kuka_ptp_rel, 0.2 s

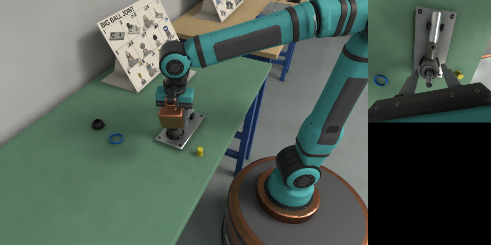R joints -37 -11 118 0 73 -80, 437 287 892, 0 0 -100, -88 -47 0, 57. Camera 12 867 1506, 42 -63 -65, -83 -56 1

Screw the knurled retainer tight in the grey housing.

PTP_REL {A1 0.03, A2 -0.01, A3 0.01, A4 0.08, A5 -0.03, A6 -23.11}
